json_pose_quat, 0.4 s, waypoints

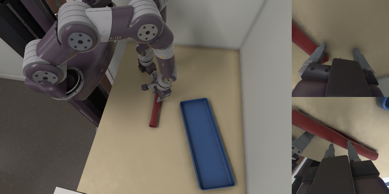R 332 -22 46, -26 1 -97, 63 -76 -18, 43. L 255 115 17, 0 0 -100, -77 63 0, 90. Base. Camera 450 -421 826, -20 43 -88, 97 23 -11
{"right": {"position": [0.332, -0.022, 0.046], "rotation": [0.049, -0.930, -0.344, 0.122], "gripper": 0.043}, "left": {"position": [0.255, 0.115, 0.017], "rotation": [0.002, -0.427, 0.904, 0.000], "gripper": 0.090}, "base": [0.000, 0.000, 0.000]}

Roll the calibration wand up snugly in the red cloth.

{"right": {"position": [0.363, -0.020, 0.036], "rotation": [0.052, -0.930, -0.345, 0.120]}, "left": {"position": [0.254, 0.116, 0.017], "rotation": [0.001, -0.434, 0.901, 0.000]}}
